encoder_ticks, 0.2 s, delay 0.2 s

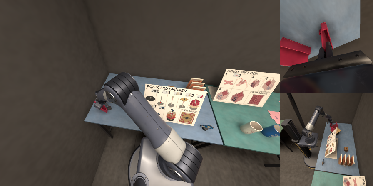R joints -60 61 69 12 29 -24, 355 551 64, 10 37 -93, -96 26 0, 2. Torso joints 555. Base. Head 10 53. Camera 14 168 772, 60 10 -80, 17 -99 0
1368,2743,2835,2184,2375,1771,2,555,0,0,2048,2157,2649

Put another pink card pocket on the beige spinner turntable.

1363,2697,2857,2138,2387,1873,0,555,0,0,2048,2156,2649
